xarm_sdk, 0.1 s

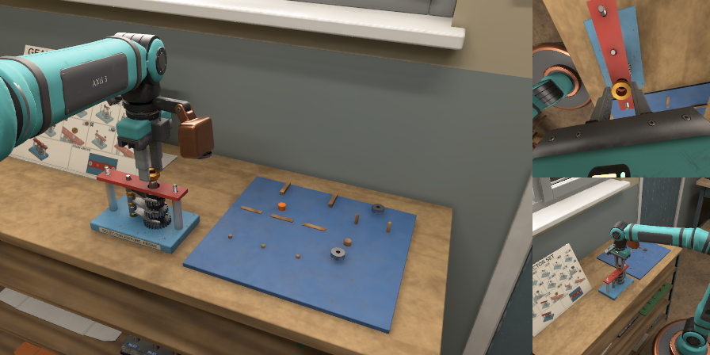R 558 -42 150, -1 0 -100, 96 -29 0, 32. Base. Camera -205 -327 619, 85 6 -52, 9 -100 3
arm.set_servo_cartesian([558.5, -41.7, 150.0, -179.7, 0.1, 73.2])
arm.set_gripper_position(250)
base.move(0.0, 0.0, 0.0)

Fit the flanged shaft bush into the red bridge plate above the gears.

arm.set_servo_cartesian([558.8, -43.1, 144.9, -179.7, 0.1, 73.2])
arm.set_gripper_position(173)
base.move(0.1, 0.0, 0.0)
